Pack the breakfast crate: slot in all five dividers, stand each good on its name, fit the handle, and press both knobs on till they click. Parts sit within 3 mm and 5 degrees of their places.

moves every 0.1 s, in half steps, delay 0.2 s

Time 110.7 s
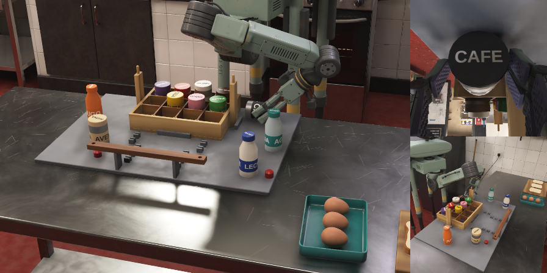C528 R532709678433569525465500406068e488637669

hold
hold
hold
hold
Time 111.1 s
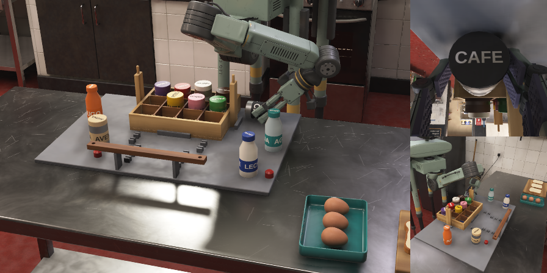C528 R532709678433570525465500406059e488637669

hold
hold
hold
R500500500500500500490
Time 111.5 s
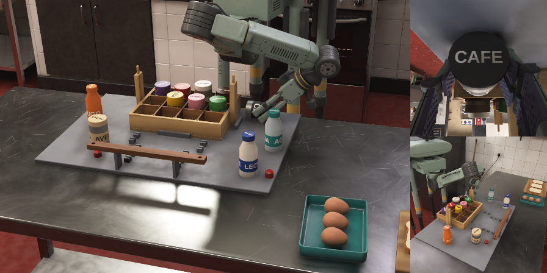C528 R532709678433570525465500406051e488637669

hold
hold
hold
hold
